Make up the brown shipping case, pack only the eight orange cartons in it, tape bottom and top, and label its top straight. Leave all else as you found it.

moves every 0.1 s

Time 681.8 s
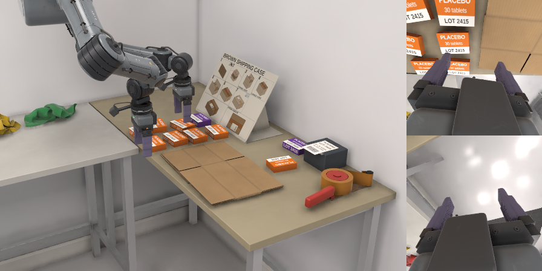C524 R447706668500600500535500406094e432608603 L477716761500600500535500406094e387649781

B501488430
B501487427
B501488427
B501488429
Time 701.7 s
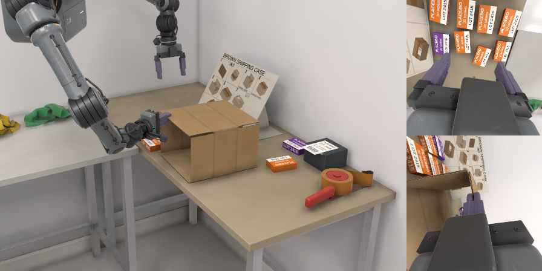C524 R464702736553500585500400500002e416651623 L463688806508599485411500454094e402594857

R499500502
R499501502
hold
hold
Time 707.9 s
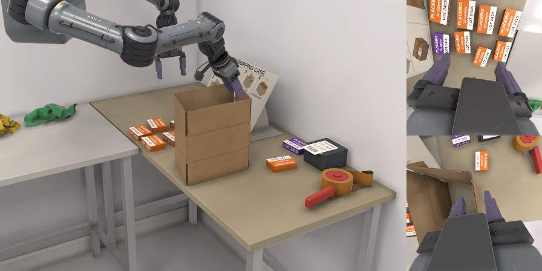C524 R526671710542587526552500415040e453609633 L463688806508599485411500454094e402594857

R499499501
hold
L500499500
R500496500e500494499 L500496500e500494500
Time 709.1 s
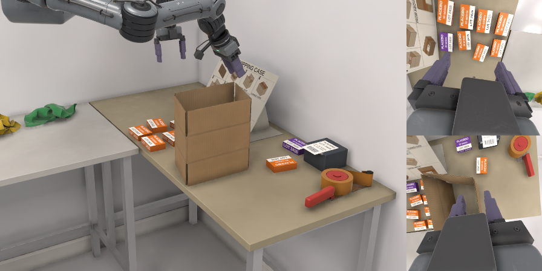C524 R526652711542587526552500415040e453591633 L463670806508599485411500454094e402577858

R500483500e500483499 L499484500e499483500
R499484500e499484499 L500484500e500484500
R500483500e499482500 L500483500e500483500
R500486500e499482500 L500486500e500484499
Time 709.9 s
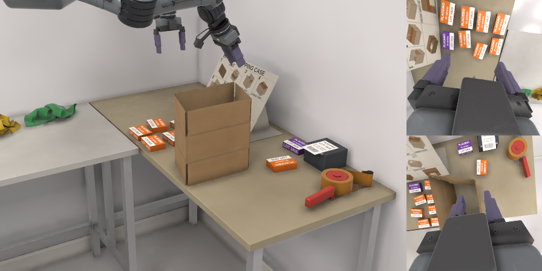C524 R526643711542587526552500415040e453581633 L462661806508599485411500454094e402567857

hold
R486510513499493501504 L489503489498507500460
R471521525498486502500 L479506478495515500460
R464526530497483502500 L474507475495518500460
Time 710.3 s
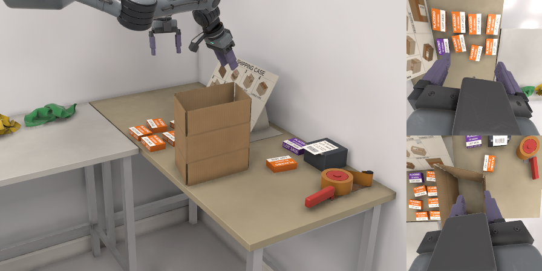C524 R517650718536588529564499423043e452584634 L456663800506598480406498467094e401566858

R465524529497482502500e499508510 L476506475495518500500
R466523529498483502500e500507512 L476506475495518500500
R466524529498483502500 L475506475495517500463
R465524528497483503500 L475507476495517500500
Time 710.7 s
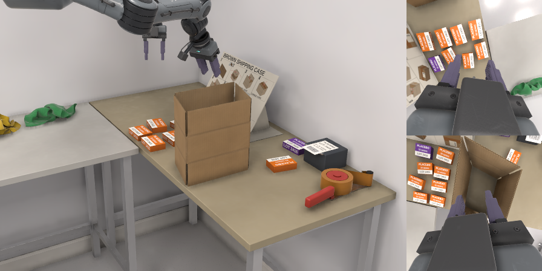C524 R502660730525591534582499443044e452588640 L446666789499596472400497494046e401568858

R466523528497483503500 L475507476495518499500
R466524528498483502500 L475506475495518499500
R468523526498484502500 L475506476496517500500
R481513515499490501500 L475506475495517500500
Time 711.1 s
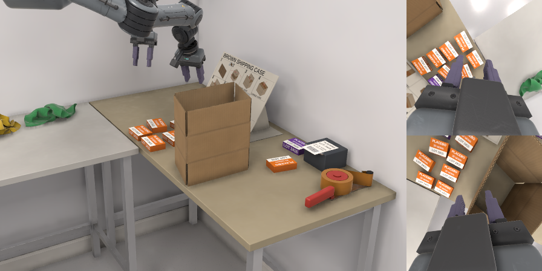C524 R487670742513593535594500465044e451592649 L434669777491594466402499522044e401574856

L478506478495516500500
L487504486497510500500
hold
hold
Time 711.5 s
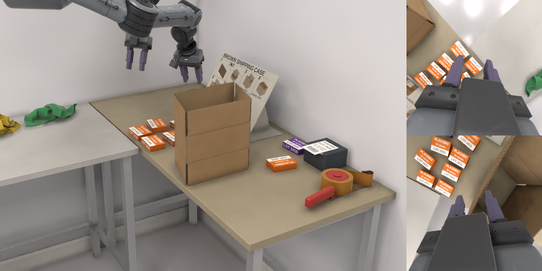C524 R487670742513592536594500466044e451592650 L430670772487592464406500534044e401579855

hold
R500500500 L500500500
hold
B501499502
B504494506
B509487512
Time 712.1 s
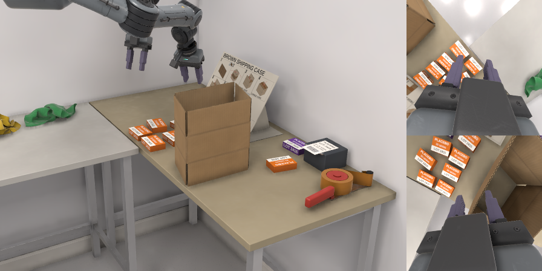C524 R487670742513592536594500466044e452593649 L430670772488592464406500533044e400579854

B514479519
B519473525
B524467531
B528462536
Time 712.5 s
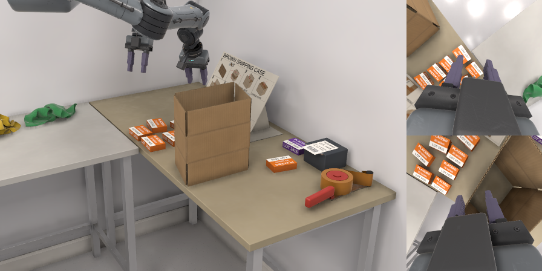C524 R492670739510592537596500473044e464592643 L433670764490592463403500526044e397579844

B531458540
B534454544
B537451548
B539448550
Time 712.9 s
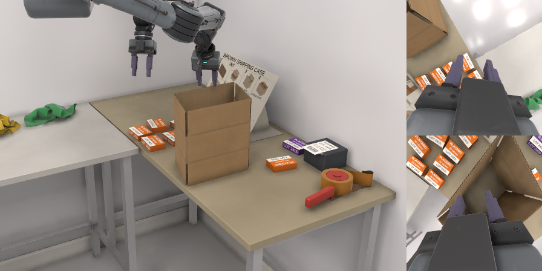C524 R502670734505593538599500487044e486592636 L439670751496592462401500512044e393579825

B540447551
B541446553
B541446553
B540446552
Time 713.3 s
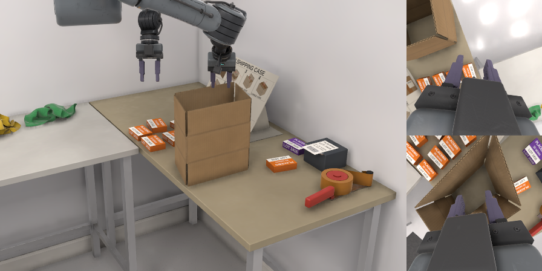C524 R513670730499593538600500503044e515592631 L449670737502592462400500496044e391579802

B539448550
B537450548
B535453545
B532457541
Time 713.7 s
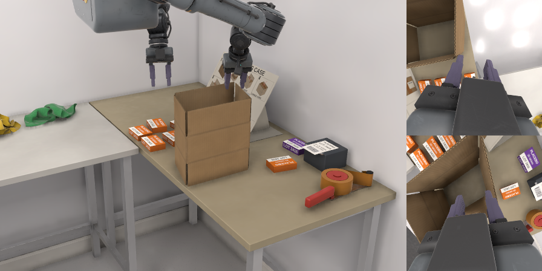C524 R525670728493593537598500518044e541592630 L460670725508592462402500481044e393579781

B528462537
B524467532
B520472526
B515479520
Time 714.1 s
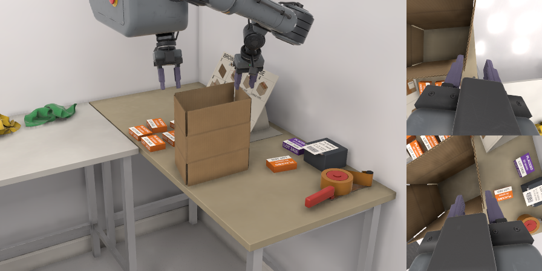C524 R533670728490593537596500528044e559592632 L469670718511592463404500471044e396579767

B510485514
B505492508
hold
hold
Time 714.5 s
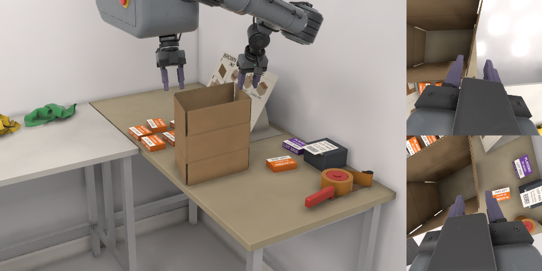C524 R535670728489592536595500531044e564592633 L471670716512592464405500468044e397579763

hold
hold
R504505502500502500500 L505505503500502500500
R506511504499503500500 L509511506501504500500
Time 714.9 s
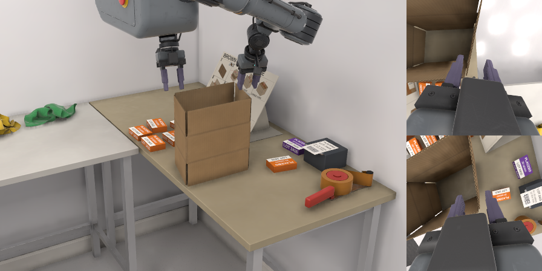C524 R535671728489592536595500530044e563593633 L471671717512592464405500469044e398581763

R504518502499502500500 L507519504501503500500
R501523501 L501525501
R500527499 L499527499
R500525500 L500525500
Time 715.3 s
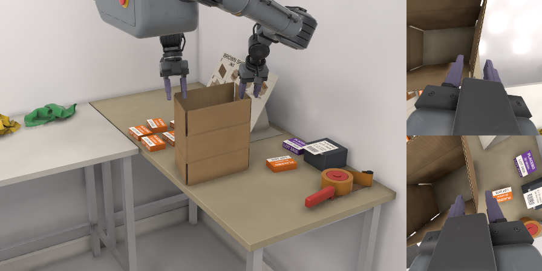C524 R537681729490593536596500528044e560597634 L473681718511593464404500472044e400589761

R500515500 L500515501
hold
hold
R500500500500500500460 L500500500500500500460
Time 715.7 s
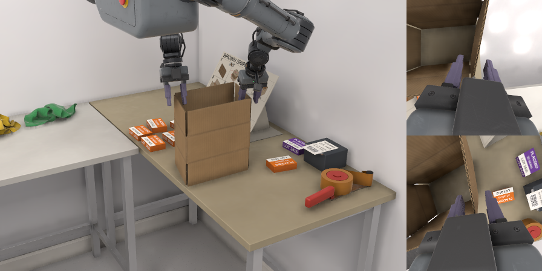C524 R537685729490593536596500528044e558598634 L473685718511593464404500472044e400591760

R500500500500500500460 L500500500500500500460
R500499500500500500460 L500500500500500500460
R500499500500500500460
R500500500500500500473 L500500500500500500469
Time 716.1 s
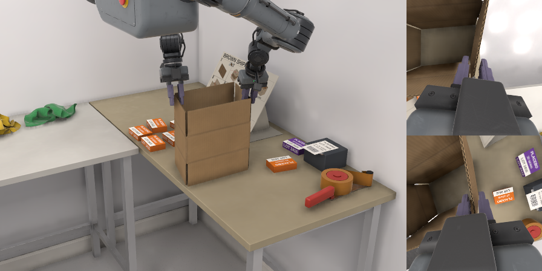C524 R537685729490593536596500528013e558598634 L473685718511593464404500472017e400591760

hold
hold
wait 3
R501500499500499500500 L499500501500499500500
R507500492500493500500 L492500509500493500500
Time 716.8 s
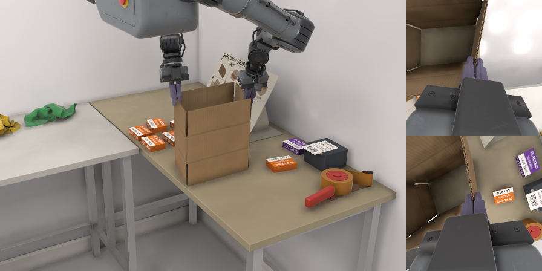C524 R537685728489593536596500528006e559598634 L473685718511593464404500472007e400591760

R513500485500486500500 L486500517500486500500
R515500482500483500500 L484500521500483500500
R513500481500483500500 L486500521500483500500
R512500481500483499500 L488499522500483500500
